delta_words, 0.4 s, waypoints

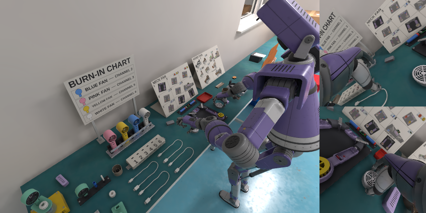R 444 880 1020, 0 100 0, -84 0 54, 51, tips 15 15 124, 24 80 126, 6 80 125, -10 40 63. L 117 792 710, -36 92 16, 67 37 -65, 67, tips 15 -6 124, 24 -87 125, 6 -88 125, -10 -40 66. Base. Camera 899, -3 65 76, 100 5 0

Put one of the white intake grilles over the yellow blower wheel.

R left 1 up 55 near 1 ccw 8 close 15t502523495i499487498m500488497r500500496 L right 0 close 1t500500500i500500500m500499500r500500500 B500500500
